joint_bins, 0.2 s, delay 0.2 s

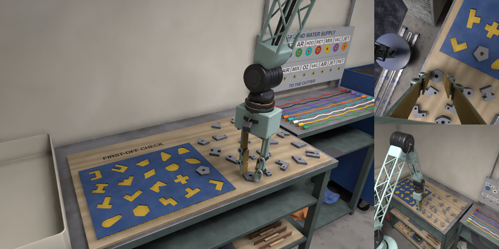R joints 82 36 127 1 17 -97, 120 -594 903, 0 0 -100, 26 -97 0, 44. Torso joints 154. Base. Camera 714 -21 1485, -45 -77 -45, -86 51 0

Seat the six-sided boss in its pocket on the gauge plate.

127 123 127 128 135 129 52 128 128 128 128
